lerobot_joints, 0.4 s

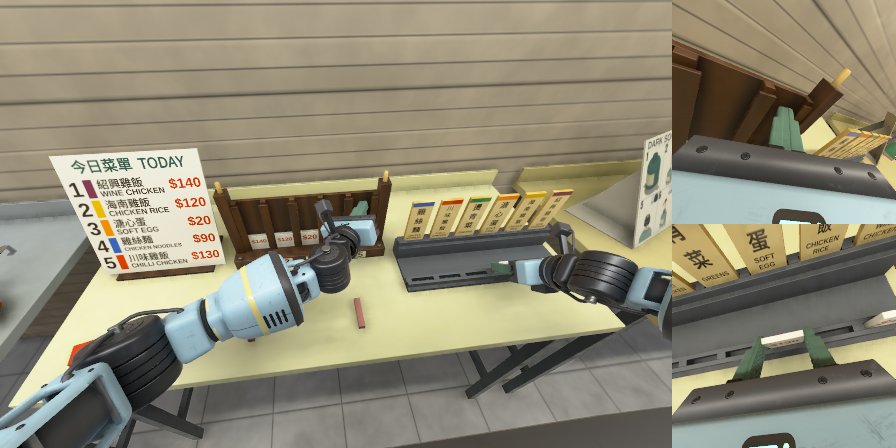R joints 78 83 -86 108 -142 32 56, 505 -475 850, 67 -1 -74, 0 -100 0, 52. L joints 75 5 -75 81 -26 -43 -81, 633 -126 965, 88 -46 -10, -40 -85 34, 0. Torso joints 447. Base. Head -7 44. Camera 172 -9 1364, 71 -8 -69, -11 -99 0
{"right_j1.pos": 78.4, "right_j2.pos": 82.8, "right_j3.pos": -85.7, "right_j4.pos": 108.2, "right_j5.pos": -142.2, "right_j6.pos": 31.5, "right_j7.pos": 55.8, "right_grip.pos": 48, "left_j1.pos": 74.9, "left_j2.pos": 4.7, "left_j3.pos": -75.3, "left_j4.pos": 80.7, "left_j5.pos": -26.3, "left_j6.pos": -43.2, "left_j7.pos": -80.8, "left_grip.pos": 0, "t1.pos": 446.6, "forward.pos": 0.0, "left.pos": 0.0, "turn_left.pos": 0.0, "pan.pos": -6.5, "tilt.pos": 44.0}

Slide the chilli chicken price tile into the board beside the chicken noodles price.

{"right_j1.pos": 79.0, "right_j2.pos": 83.2, "right_j3.pos": -85.3, "right_j4.pos": 108.7, "right_j5.pos": -140.7, "right_j6.pos": 32.2, "right_j7.pos": 54.6, "right_grip.pos": 36, "left_j1.pos": 74.9, "left_j2.pos": 4.8, "left_j3.pos": -75.3, "left_j4.pos": 80.7, "left_j5.pos": -26.3, "left_j6.pos": -43.2, "left_j7.pos": -80.8, "left_grip.pos": 0, "t1.pos": 446.6, "forward.pos": 0.0, "left.pos": -0.2, "turn_left.pos": 0.0, "pan.pos": -6.5, "tilt.pos": 44.0}
